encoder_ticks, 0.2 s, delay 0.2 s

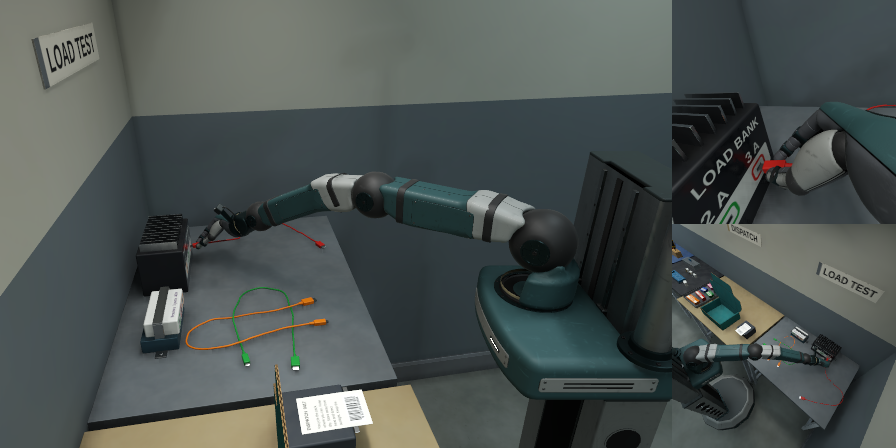R joints 33 82 36 2 63, 809 -450 57, 76 14 -63, 19 -98 1, 1, tips 14 35 124, 16 58 126, 6 45 63. Torso joints 663. Base. Camera 425 793 705, 0 -90 -43, -100 0 0
2428,2978,2459,2071,2770,1,14,35,124,16,58,126,6,45,63,663,0,0,2048

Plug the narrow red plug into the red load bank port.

2426,2970,2539,1919,2853,0,16,42,122,17,50,123,6,45,63,663,0,0,2048
